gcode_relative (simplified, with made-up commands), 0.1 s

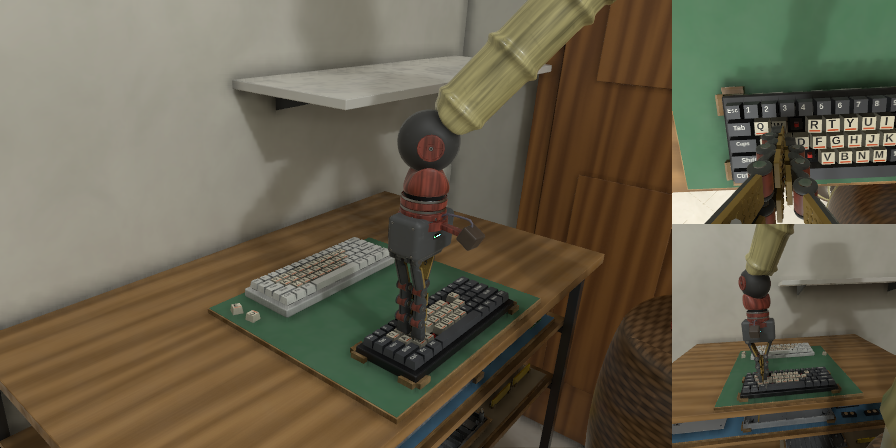R 341 360 57, -1 0 -100, 18 -98 0, 0. Camera -173 912 512, 73 -57 -37, -61 -79 2

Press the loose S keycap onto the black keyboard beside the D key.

G91 G1 X6.4 Y4.8 Z9.2 A0.4 B0.2 C-0.5 S16.0
